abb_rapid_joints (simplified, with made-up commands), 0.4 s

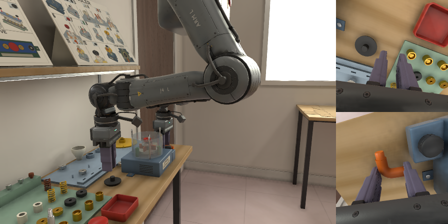R joints -36 14 -25 115 15 -75 18, 172 -156 33, 0 2 -100, 6 100 2, 42. L joints -36 8 -12 124 12 -86 13, 214 213 92, 0 0 -100, -17 98 0, 21. Torso joints 579. Base. Camera -174 819 383, 31 -93 -19, -95 -31 -1
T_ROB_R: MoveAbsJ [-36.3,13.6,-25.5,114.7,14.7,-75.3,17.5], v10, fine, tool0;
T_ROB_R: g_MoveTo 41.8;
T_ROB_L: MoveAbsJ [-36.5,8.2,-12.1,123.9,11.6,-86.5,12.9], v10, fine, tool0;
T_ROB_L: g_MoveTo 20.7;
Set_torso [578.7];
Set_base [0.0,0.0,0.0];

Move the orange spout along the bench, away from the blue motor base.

T_ROB_R: MoveAbsJ [-38.0,15.8,-19.7,116.2,-4.1,-75.7,0.3], v60, fine, tool0;
T_ROB_R: g_MoveTo 32.4;
T_ROB_L: MoveAbsJ [-36.5,8.3,-12.1,123.9,11.6,-86.4,12.9], v10, fine, tool0;
Set_base [0.0,-0.1,0.0];
